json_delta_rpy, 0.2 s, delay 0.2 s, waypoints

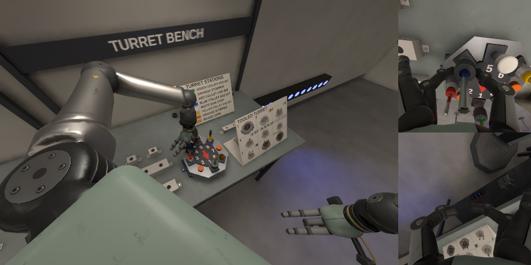R 372 -263 202, -3 5 -100, -51 86 6, 18, tips 0 -19 129, 23 102 129, 0 17 131, -23 102 129. L 454 318 121, -1 2 -100, 88 -48 -2, 34, tips 0 27 144, 23 -99 132, 0 -25 146, -23 -99 133. Base. Head 32 50. Camera 120 42 752, 54 34 -77, 54 -84 0

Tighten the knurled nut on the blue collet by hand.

{"right": {"position": {"x": -0.3, "y": -0.1, "z": 0.2}, "rotation": {"roll": -0.5, "pitch": -0.6, "yaw": 0.5}, "thumb": {"thumb_x": 0.0, "thumb_y": -0.5, "thumb_z": 0.1}, "index": {"index_x": 0.0, "index_y": 0.0, "index_z": -0.1}, "middle": {"middle_x": 0.0, "middle_y": 0.9, "middle_z": 0.0}, "ring": {"ring_x": 0.0, "ring_y": 0.1, "ring_z": -0.1}}, "left": {"position": {"x": 1.7, "y": 1.1, "z": 0.0}, "rotation": {"roll": -0.1, "pitch": 0.2, "yaw": -50.1}, "grip": 0.15, "thumb": {"thumb_x": 0.0, "thumb_y": -26.8, "thumb_z": -10.3}, "index": {"index_x": 0.0, "index_y": 10.3, "index_z": 7.3}, "middle": {"middle_x": 0.0, "middle_y": 38.8, "middle_z": -19.1}, "ring": {"ring_x": 0.0, "ring_y": 11.8, "ring_z": 8.1}}, "base": {"forward": -0.4, "left": 0.3, "turn_left": 0.1}, "head": {"pan": -0.8, "tilt": 0.0}}
